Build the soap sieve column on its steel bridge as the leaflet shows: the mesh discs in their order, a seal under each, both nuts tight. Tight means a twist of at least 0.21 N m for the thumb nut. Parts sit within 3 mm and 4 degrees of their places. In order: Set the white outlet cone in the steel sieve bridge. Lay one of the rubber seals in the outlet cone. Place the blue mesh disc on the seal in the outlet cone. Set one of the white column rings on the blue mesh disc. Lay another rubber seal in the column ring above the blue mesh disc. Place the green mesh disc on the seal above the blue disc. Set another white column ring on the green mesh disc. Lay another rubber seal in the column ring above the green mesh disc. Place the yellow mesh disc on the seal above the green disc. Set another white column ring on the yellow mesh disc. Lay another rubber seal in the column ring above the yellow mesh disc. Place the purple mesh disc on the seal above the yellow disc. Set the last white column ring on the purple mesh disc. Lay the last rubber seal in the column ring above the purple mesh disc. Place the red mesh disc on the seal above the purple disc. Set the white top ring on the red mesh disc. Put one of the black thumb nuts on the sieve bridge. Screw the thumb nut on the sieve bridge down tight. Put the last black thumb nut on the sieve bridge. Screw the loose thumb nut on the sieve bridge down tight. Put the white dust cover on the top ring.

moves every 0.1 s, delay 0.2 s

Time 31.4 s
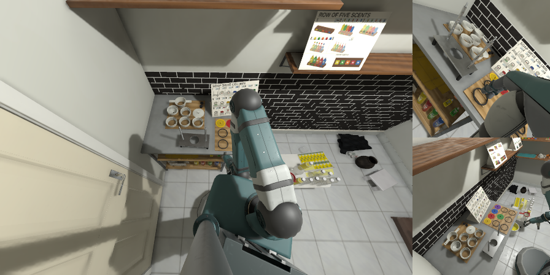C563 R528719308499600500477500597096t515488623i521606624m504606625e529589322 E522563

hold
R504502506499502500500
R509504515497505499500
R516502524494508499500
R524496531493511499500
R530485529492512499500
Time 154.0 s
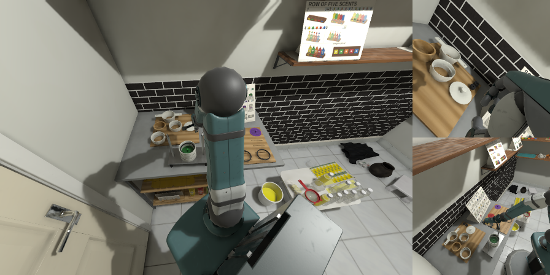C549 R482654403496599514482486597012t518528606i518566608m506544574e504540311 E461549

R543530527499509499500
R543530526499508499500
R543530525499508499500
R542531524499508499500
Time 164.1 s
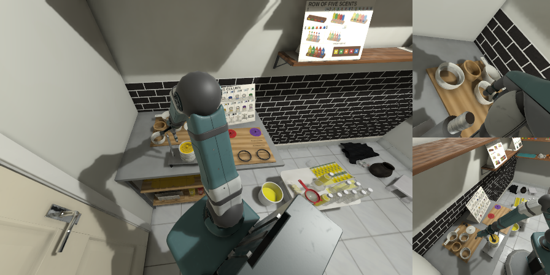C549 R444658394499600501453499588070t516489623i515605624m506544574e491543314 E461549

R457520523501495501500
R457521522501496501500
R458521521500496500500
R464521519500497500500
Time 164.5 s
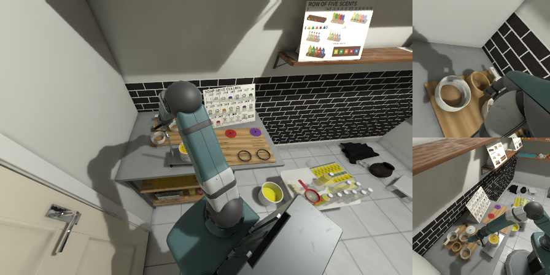C549 R426666405500600500446500584072t515488623i515605624m506544574e480555326 E461549

R471522516500498500500
R482520510
R491517505501499501500
R496509501
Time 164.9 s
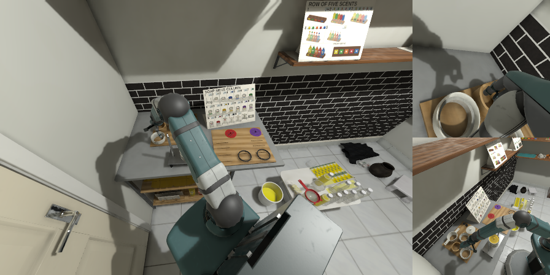C549 R411675413501600499442501582072t515488623i515605624m506544574e471569335 E461549

R499503500
hold
hold
R500509500
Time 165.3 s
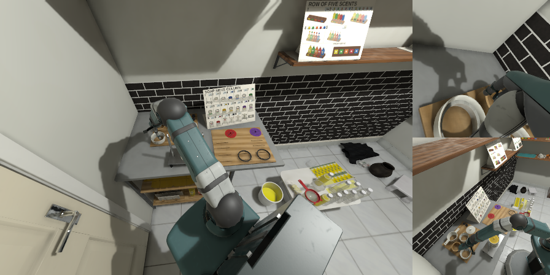C549 R408680414500600500442500581072t515488623i515605624m506544574e469573337 E461549

R500518500
R500521500
R500518500
R500510500
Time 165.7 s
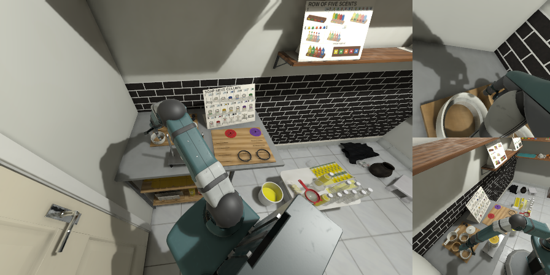C549 R408684414500600500442500581072t515488623i515605624m506544574e468575338 E461549

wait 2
Rt500502501i500495502
Ri500488502
hold
Rt500507502i500499500
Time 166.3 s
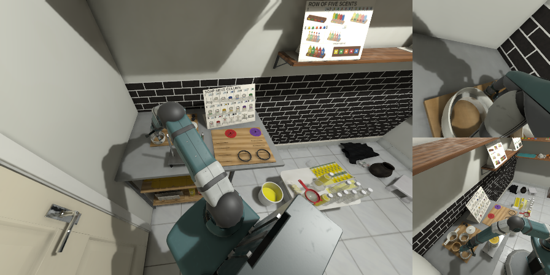C549 R408688414500600500442500581072t515488623i515605624m506544574e467578339 E461549

Rt500516504i500498501m500500497
Rt500520505i500493503
Rt500515503i500488503m500500497
Rt501516503i501482504m500500497
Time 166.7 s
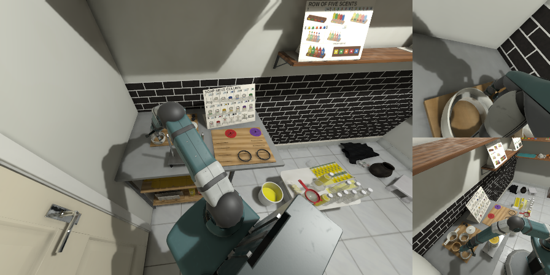C549 R408689414500600500442500581069t515489623i515602625m506544573e467578339 E461549

Rm500500497
Ri500485503m500500497
Rt500519503m500500497
hold
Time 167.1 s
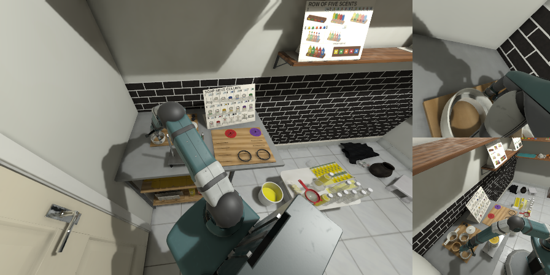C549 R408688415500600500442499581068t515489623i515601625m506544569e467578339 E461549

R501500499m500500497
R501498499
R500491500i501487503m500500497
R501483500
